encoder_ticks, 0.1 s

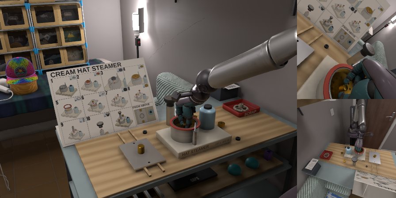R joints -48 18 -35 107 -13 24 32, 542 119 88, 0 -5 -100, 100 -9 0, 10, tips 15 29 125, 15 64 126, 6 44 69, -10 41 62, -21 40 57. Torso joints 592. Base. Camera -161 690 586, 79 -47 -40, -52 -85 -2
1498,2254,1648,3270,1901,2324,2417,10,15,29,125,15,64,126,6,44,69,-10,41,62,-21,40,57,592,0,0,2048

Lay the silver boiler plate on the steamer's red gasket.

1495,2230,1646,3253,1896,2361,2408,10,15,29,125,15,64,126,6,45,72,-10,41,64,-21,39,58,592,0,0,2048
